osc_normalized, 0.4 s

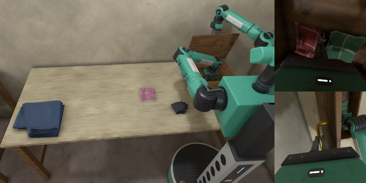R 772 -42 369, 0 0 -100, -100 -5 0, 10. L 573 -25 49, -1 9 -100, 7 -99 -10, 3. Base. Camera -552 677 1169, 67 -6 -74, -6 -100 3

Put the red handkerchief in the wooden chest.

[0.000, 0.000, 0.000, 0.000, 0.000, 0.000, 0.87, 0.002, -0.035, -0.025, 0.000, 0.000, 0.000, 0.83, 0.000, 0.000, 0.000]
